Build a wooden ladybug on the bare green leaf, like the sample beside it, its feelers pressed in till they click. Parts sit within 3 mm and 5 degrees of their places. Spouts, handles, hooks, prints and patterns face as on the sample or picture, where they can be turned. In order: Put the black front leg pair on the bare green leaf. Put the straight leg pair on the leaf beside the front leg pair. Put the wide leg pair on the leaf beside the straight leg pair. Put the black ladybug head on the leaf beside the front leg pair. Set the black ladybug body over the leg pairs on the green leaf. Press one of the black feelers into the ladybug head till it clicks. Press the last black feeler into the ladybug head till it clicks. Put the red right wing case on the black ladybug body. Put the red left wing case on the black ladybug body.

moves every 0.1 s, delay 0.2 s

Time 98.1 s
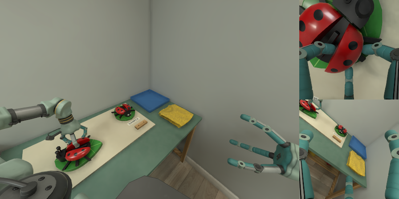C532 R574574301425512565563482575142t500418647i571541647m429541647e630603204 L394631340507599487401506488055t500535638i532482637m471483636e368551285

L503443501503501502500t500504504i503498505m495497506e498493491
L505434505507502504500t500504503
L508434509512504508500
L511442513516505510500m499500501
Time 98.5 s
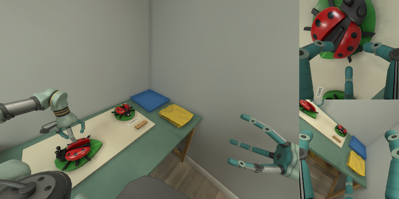C532 R574574301425512565563482576142t500418647i571541647m429541647e630603204 L395617341506599489401505489065t500539643i537480643m465480643e368548283

L515459516518506512500t500502500
L516475517520506512500
L517488517521506512500
L517495517522506512500
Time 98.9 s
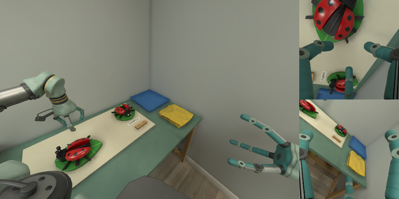C532 R574574301425512565563482575142t500418647i571541647m429541647e630603204 L398598347494600507400494495068t500541644i537479644m464479644e368545281

L518498515522506511500
L519499514522506511500
L519500511520506509500
L517500508518505508500
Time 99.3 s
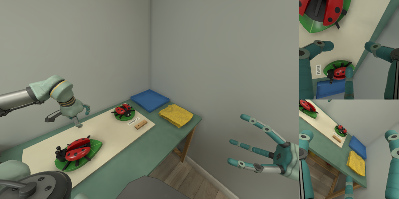C532 R574574301425512565563482575142t500418647i571541647m429541647e630603204 L404597353481592533402480498068t500542644i537479644m464479644e368545282

L512499504513504505500
L508499502508503503500
hold
hold
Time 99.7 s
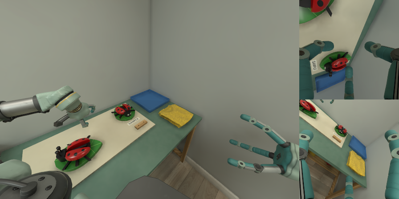C532 R574574301425512565563482576142t500418647i571541647m429541647e630603204 L409597357476582552404472499068t500542644i537479644m464479644e368546283

hold
hold
hold
hold
